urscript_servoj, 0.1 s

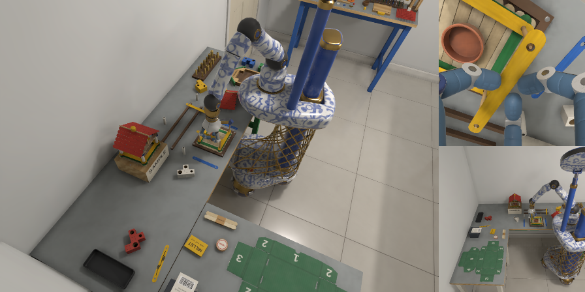R joints -51 39 6 105 -6 36 -15, 313 383 95, 0 1 -100, 24 97 0, 16, tips 0 -20 133, 12 8 132, -11 8 132. Torso joints 584. Base. Camera 141 1228 1183, 9 -59 -80, -98 -19 3
servoj([-0.8953, 0.6741, 0.1127, 1.8375, -0.1089, 0.6330, -0.2583])
rq_move(226)
set_thumb([0.000, -0.020, 0.133])
set_index([0.012, 0.008, 0.132])
set_middle([-0.011, 0.008, 0.132])
set_torso([0.584])
set_base([0.000, 0.000, 0.0000])

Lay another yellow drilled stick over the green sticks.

servoj([-0.8988, 0.7094, 0.1083, 1.8375, -0.1149, 0.5964, -0.2537])
rq_move(254)
set_thumb([0.000, -0.017, 0.132])
set_index([0.011, 0.007, 0.131])
set_middle([-0.011, 0.006, 0.131])
set_base([0.000, 0.000, 0.0001])
